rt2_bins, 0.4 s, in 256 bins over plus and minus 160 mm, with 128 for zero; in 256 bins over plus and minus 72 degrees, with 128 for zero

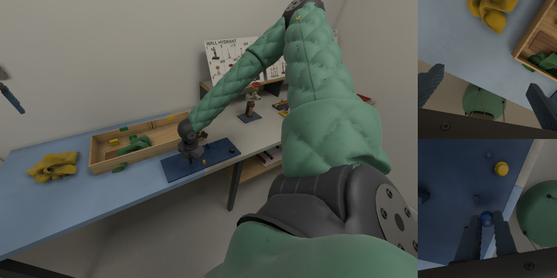R 536 -324 826, 0 0 -100, -96 -28 0, 17. L 858 158 1146, 0 0 -100, 0 -100 0, 110. Head -42 41. Camera 127 -58 1409, 55 -51 -66, -67 -74 1

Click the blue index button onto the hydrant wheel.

0 136 78 168 129 128 126 255 127 128 128 128 128 128 0 128 128
